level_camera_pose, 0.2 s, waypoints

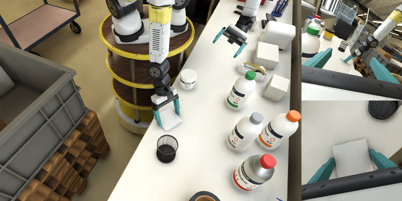R 93 757 497, 22 93 -30, -82 0 -58, 99. L 366 551 766, -60 7 -79, -78 -27 57, 110. Camera 773, 1 78 62, 100 -1 0
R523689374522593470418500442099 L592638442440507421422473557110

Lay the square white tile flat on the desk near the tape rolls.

R523685374522593470419500442089
